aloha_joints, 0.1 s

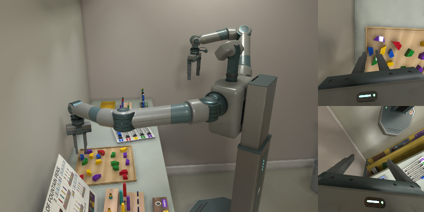R joints -18 132 29 115 -52 78 -141, 470 -358 304, 0 0 -100, 0 100 0, 128. L joints 92 57 -96 64 -87 86 -29, 672 570 58, -1 0 -100, -59 -81 0, 36. Torso joints 643. Base. Camera -452 1459 886, 52 -77 -38, -83 -56 0
[1.599, 0.990, -1.683, 1.120, -1.521, 1.500, -0.501, 0.28, -0.316, 2.300, 0.513, 2.014, -0.905, 1.366, -2.463, 1.00, 0.643, 0.000, 0.000, 0.000]

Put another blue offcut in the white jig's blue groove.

[1.594, 0.989, -1.684, 1.119, -1.521, 1.494, -0.501, 0.28, -0.316, 2.300, 0.513, 2.014, -0.905, 1.367, -2.463, 1.00, 0.643, 0.000, 0.000, 0.000]
